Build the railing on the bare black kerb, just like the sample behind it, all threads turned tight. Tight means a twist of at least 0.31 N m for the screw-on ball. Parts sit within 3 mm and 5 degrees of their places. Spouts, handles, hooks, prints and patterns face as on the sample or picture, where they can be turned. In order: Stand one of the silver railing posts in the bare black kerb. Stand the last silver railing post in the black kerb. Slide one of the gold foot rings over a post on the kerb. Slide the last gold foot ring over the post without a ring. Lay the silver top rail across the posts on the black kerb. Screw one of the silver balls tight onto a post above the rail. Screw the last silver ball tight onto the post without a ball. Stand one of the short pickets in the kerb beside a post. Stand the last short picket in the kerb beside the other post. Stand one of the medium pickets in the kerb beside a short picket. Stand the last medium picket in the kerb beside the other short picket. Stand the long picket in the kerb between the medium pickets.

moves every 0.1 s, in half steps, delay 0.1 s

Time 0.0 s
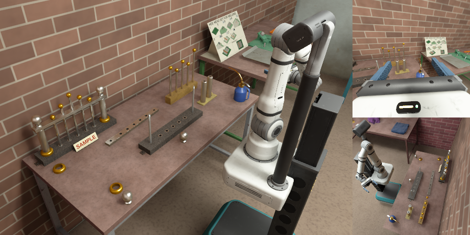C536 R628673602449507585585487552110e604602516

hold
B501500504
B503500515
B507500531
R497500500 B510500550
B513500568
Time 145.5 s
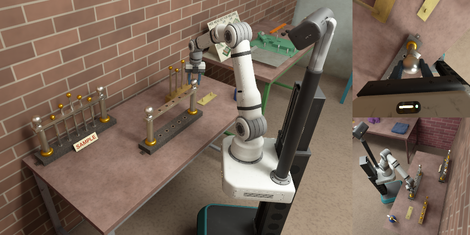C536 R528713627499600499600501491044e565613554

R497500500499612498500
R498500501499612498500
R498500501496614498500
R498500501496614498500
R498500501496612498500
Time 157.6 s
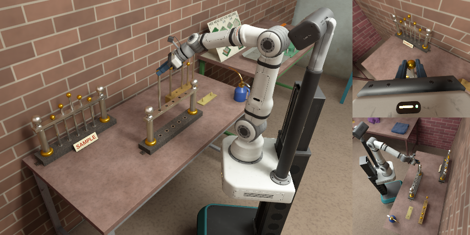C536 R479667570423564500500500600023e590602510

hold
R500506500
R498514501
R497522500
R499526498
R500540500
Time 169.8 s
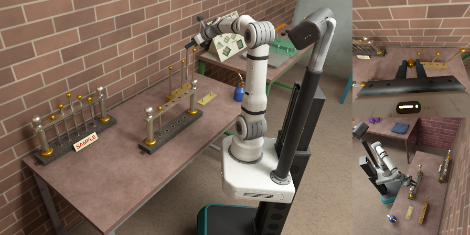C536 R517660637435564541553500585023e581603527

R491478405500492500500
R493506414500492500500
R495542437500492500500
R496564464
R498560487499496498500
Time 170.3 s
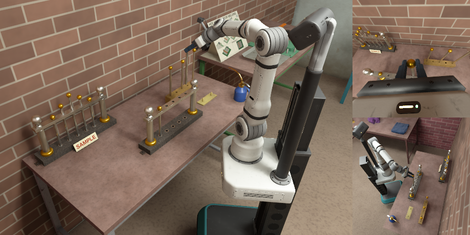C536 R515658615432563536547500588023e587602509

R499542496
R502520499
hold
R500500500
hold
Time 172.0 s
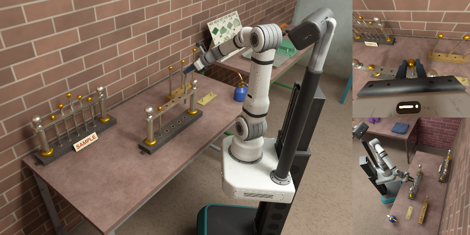C536 R514688613431564535546501589023e583602519

R502570499
R500568500
R500566500
R500554500
R500538500
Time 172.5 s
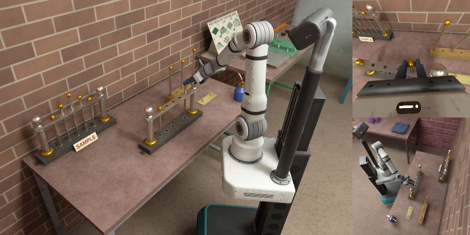C536 R514705613431564535546501589023e579604530

R500518500
hold
R500500500
hold
hold
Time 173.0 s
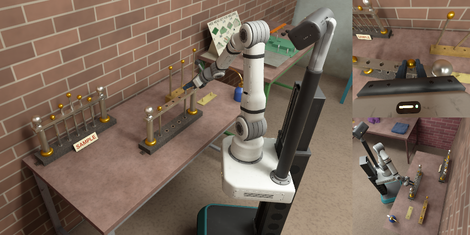C536 R514711613431564535546501589023e577604535

hold
R502500499
R502502499
R502506499
R500510500
R500512500
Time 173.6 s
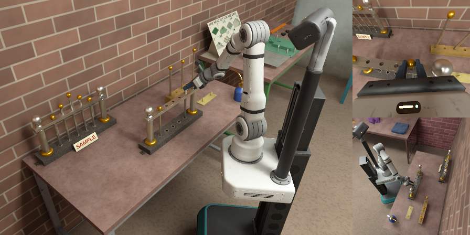C536 R514711613431564535545501589023e577605535

R500512500
R500512500
R499512498
R499512498
R500512497
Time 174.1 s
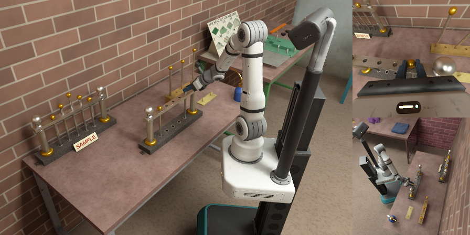C536 R514715613431564535546501589023e576605538

R502512499
R500512500498500501500
R500512500
R500508500
hold
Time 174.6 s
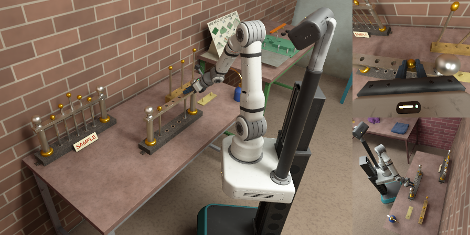C536 R514718613431564535546501589023e575606541

hold
R499500498498500501511
R499500498500500500500
hold
hold
hold
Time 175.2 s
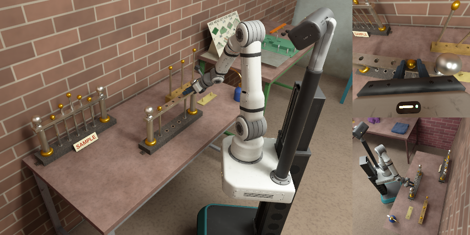C536 R514718613431564535546500589034e575606541

hold
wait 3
R500498500500500500503
R498488501
R499472506
R492452523500502500500
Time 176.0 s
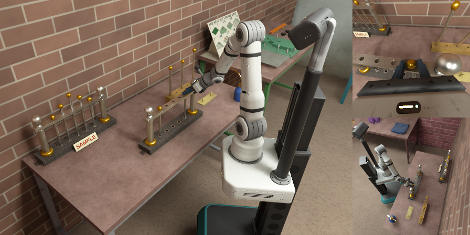C536 R514717613431564535546501589037e575606540

R484440546
R471444570500504500500
R466454586
R462464594500504500500
R464470597500504500500
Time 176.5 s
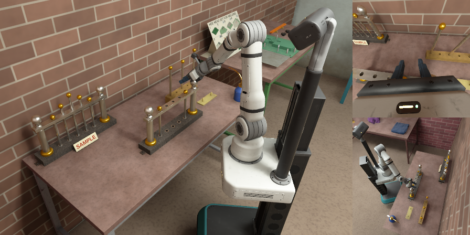C536 R509705626432564536547501588037e575606540

R464474597500504500500
R462478598500504500500
R461480600502504499500
R462482598503504500500
R464488594501504502500
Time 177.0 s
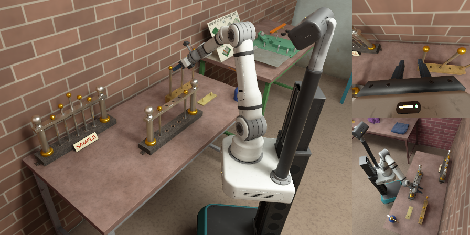C536 R499698651434565538550501587037e568613555

R467496585500504500500
R477508561
R487514534
R497510512501502502500
hold
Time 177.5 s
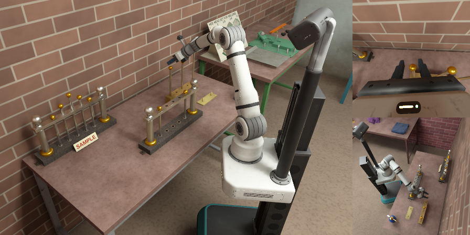C536 R492698669435565539552500586037e563621569

hold
hold
R500510500
R500524500
R499538498
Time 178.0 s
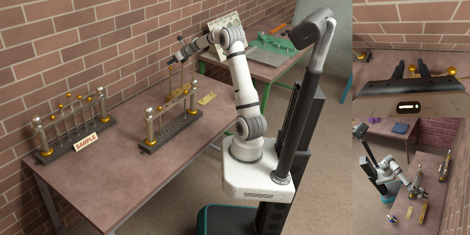C536 R492699670435564540553500585037e562622569

R499544498
R500536500
R500522500
R502510499
hold
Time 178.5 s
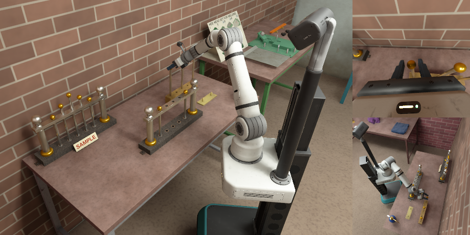C536 R492708670435564540553500585037e561624572

R500500500
hold
R500498500500500500463
hold
hold
R500500500
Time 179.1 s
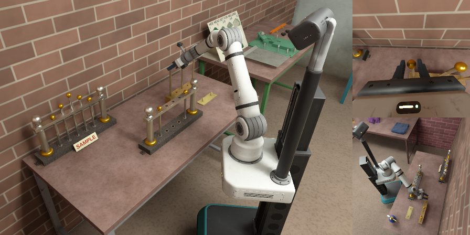C536 R492708669435564540553500585028e561624572

hold
hold
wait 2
R500486500
R500470500
R500450500
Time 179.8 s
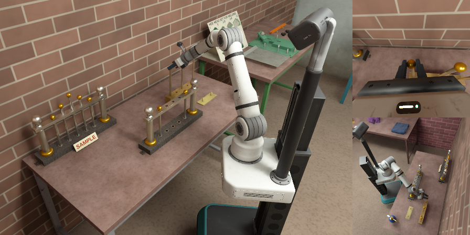C536 R492707669435564540553500585024e561624572

R500438497
R500434490500498500500
R499436474500494500500
R497434448501490502500
R494432423501488502500
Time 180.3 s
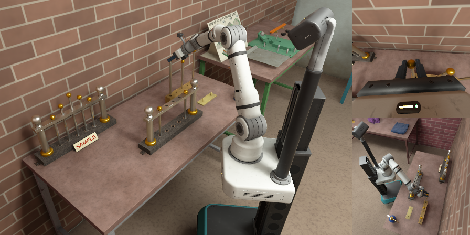C536 R492692666434564538550501586024e564619566

R495432407500488500500
R493436401500486500500
R495440403500486500500
R495440400500486500500
R494440399500486500500
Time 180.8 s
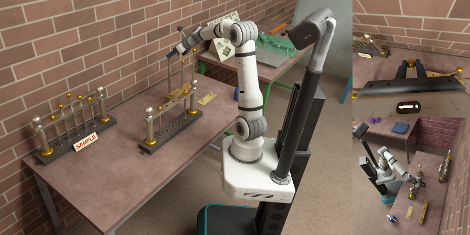C536 R491675642430564531540500592024e569609547

R494440399500486500500
R495442400500486500500
R495442400499486498500
R495442400500486500500
R495440400500486500500
